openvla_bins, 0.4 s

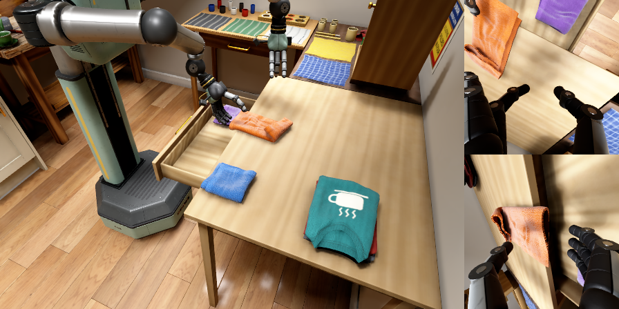R 7 -163 1144, 63 74 24, -60 27 76, 94, tips 0 -59 145, 23 52 146, 0 53 147, -23 53 147. L 179 -345 1167, 2 84 54, 5 -54 84, 40, tips 0 30 145, 23 -101 131, 0 -28 147, -23 -102 129. Base. Camera 1508, 1 -72 -70

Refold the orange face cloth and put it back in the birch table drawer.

136 137 133 127 131 134 147 128 135 128 128 123 128 128 123 128 128 123 128 128 128 128 128 128 128 80 128 128 128 128 128 128 128 128 128 128 128 128 128 128 128
